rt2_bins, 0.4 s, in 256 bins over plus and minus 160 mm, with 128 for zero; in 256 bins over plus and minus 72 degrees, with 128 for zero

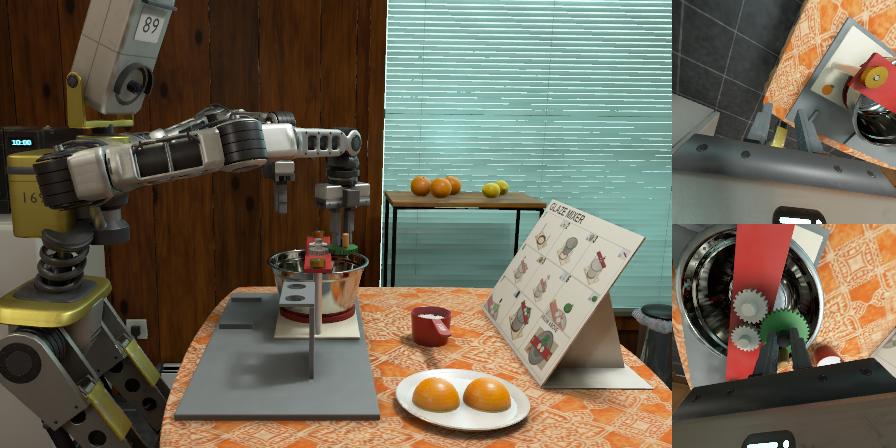R 528 26 944, 0 0 -100, 87 50 0, 17. L 382 262 974, 0 0 -100, 25 -97 0, 32. Base. Camera 473 -1291 1227, 3 98 -19, 100 -3 1

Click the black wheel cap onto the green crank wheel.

0 128 128 135 128 128 128 255 128 128 128 128 128 128 180 128 128 128
